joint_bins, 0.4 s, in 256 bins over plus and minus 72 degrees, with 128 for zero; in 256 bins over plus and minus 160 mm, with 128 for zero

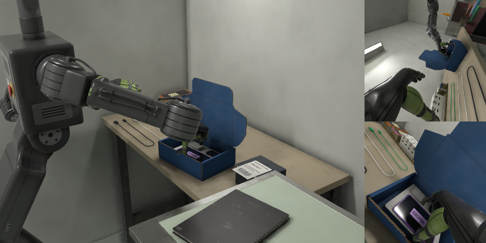R joints 68 45 -94 110 35 -53 59, 481 -116 865, 2 1 -100, 92 40 3, 60, tips 15 -3 125, 15 99 126, 7 44 67, -10 41 59, -22 40 53. L joints -22 33 20 118 107 -48 -102, 407 267 948, 76 -27 -59, -17 80 -58, 96, tips 15 12 123, 21 -106 124, 4 -106 125, -13 -107 122, -28 -104 102. Torso joints 460. Base. Camera -165 -1206 1495, 45 81 -38, 87 -50 -3

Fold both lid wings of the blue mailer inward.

128 128 128 128 128 128 128 167 128 127 128 128 128 128 128 128 132 128 127 131 128 128 131 128 128 128 128 128 128 128 255 128 128 128 128 128 128 128 128 128 128 128 128 128 128 128 128 128 128 128
